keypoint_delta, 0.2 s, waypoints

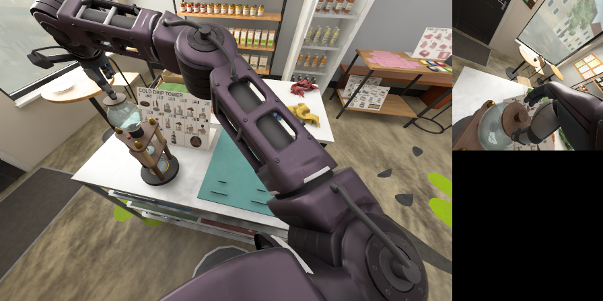R -344 238 411, 4 100 5, -68 -1 74, 52, tips 12 7 105, 20 71 106, 5 72 106, -8 35 51, -18 34 46. Base. Head -28 52. Camera 1506, 0 78 62, 100 0 0

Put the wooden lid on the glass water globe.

R513478496513501486482498519t500489500i499511500m500512500r500498502l501499503 B500500500
